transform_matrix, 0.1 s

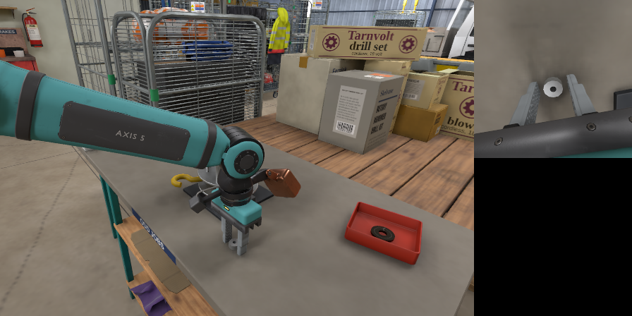R 579 -174 15, 0 0 -100, 2 100 0, 40. Base. Camera 260 -521 454, 61 66 -43, 74 -67 2
matrix: -1.000 0.016 0.000 0.579 0.016 1.000 0.002 -0.174 0.000 0.002 -1.000 0.015; gripper: 0.040
base: 0.000 0.000 0.000

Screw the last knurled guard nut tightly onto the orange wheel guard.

gripper: 0.000
